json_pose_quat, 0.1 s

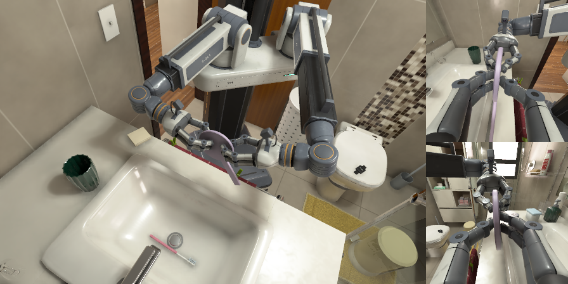R 474 -354 1099, 73 68 -12, 68 -72 8, 1, tips 0 -10 145, 12 9 147, -12 9 146. L 512 -314 1108, -57 -75 -34, -77 63 -8, 1, tips 0 10 145, 12 -8 146, -12 -9 146. Camera 868 -515 1662, -55 24 -80, 29 95 9
{"right": {"position": [0.474, -0.354, 1.099], "rotation": [0.217, -0.683, -0.301, -0.629], "gripper": 0.001, "thumb": [0.000, -0.010, 0.145], "index": [0.012, 0.009, 0.147], "middle": [-0.012, 0.009, 0.146]}, "left": {"position": [0.512, -0.314, 1.108], "rotation": [0.504, 0.329, -0.749, 0.277], "gripper": 0.001, "thumb": [0.000, 0.010, 0.145], "index": [0.012, -0.008, 0.146], "middle": [-0.012, -0.009, 0.146]}}

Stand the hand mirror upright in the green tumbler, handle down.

{"right": {"position": [0.473, -0.354, 1.099], "gripper": 0.000, "thumb": [0.000, 0.021, 0.125], "index": [0.012, -0.016, 0.133], "middle": [-0.012, -0.016, 0.133]}, "left": {"gripper": 0.000, "thumb": [0.000, 0.006, 0.143], "index": [0.012, -0.005, 0.145], "middle": [-0.012, -0.005, 0.145]}}
